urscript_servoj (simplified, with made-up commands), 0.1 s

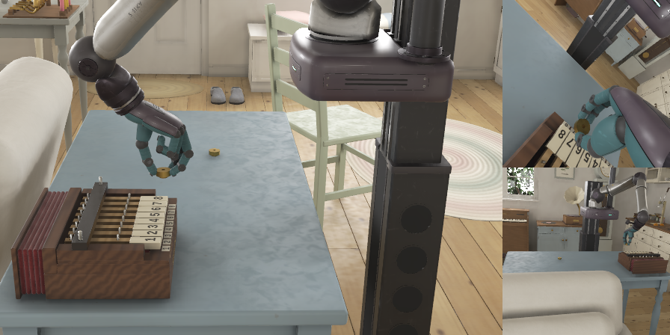R joints -50 66 -39 91 -140 -79 -17, 394 154 934, 0 0 -100, -98 -19 0, 19, tips 15 30 124, 24 63 125, 6 65 125, -10 43 56, -22 42 51. Torso joints 836. Base. Camera 296 1425 1431, -5 -93 -36, -100 4 2
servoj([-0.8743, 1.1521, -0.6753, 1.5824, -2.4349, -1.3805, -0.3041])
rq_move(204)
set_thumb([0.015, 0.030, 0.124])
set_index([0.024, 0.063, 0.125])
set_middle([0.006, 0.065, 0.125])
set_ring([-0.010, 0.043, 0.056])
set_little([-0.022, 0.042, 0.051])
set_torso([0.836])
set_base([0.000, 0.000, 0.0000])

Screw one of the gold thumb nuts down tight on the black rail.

servoj([-0.6862, 1.2562, -0.6982, 1.3048, -2.4199, -1.5242, -0.2318])
rq_move(242)
set_thumb([0.017, 0.045, 0.119])
set_index([0.023, 0.055, 0.123])
set_middle([0.006, 0.058, 0.122])
set_ring([-0.010, 0.042, 0.056])
set_little([-0.021, 0.041, 0.051])
set_base([0.000, 0.000, -0.0002])
